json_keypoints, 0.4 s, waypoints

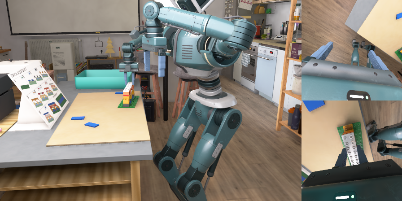R 273 -347 114, 0 0 -100, -87 49 0, 31. L 401 273 302, 1 -1 -100, 0 -100 1, 110. Base. Camera 826 1176 487, -40 -87 -29, -91 42 -2
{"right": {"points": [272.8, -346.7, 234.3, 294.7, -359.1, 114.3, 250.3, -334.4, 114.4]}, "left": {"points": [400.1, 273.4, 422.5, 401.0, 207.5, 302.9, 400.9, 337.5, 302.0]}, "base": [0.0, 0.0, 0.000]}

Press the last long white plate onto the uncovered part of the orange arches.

{"right": {"points": [271.3, -345.9, 229.3, 281.5, -351.1, 109.4, 262.8, -340.9, 109.3]}, "left": {"points": [401.5, 272.6, 422.2, 401.7, 207.5, 302.2, 401.5, 337.5, 302.1]}, "base": [-0.3, 0.3, 0.000]}
